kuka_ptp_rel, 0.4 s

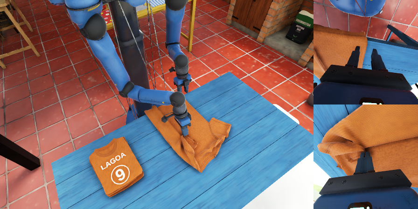R joints -30 9 101 -9 -92 -54, 502 -10 810, 34 1 -94, -93 13 -34, 3. L joints -25 -26 140 -4 -107 23, 273 142 833, 14 0 -99, 0 100 0, 36. Torso joints 638. Base. Camera 863 -331 1676, -56 27 -79, 51 86 -7

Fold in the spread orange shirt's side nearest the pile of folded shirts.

R: PTP_REL {A1 0.05, A2 -0.03, A3 -0.12, A4 0.32, A5 0.12, A6 0.61}
R: GRIP(1.4)
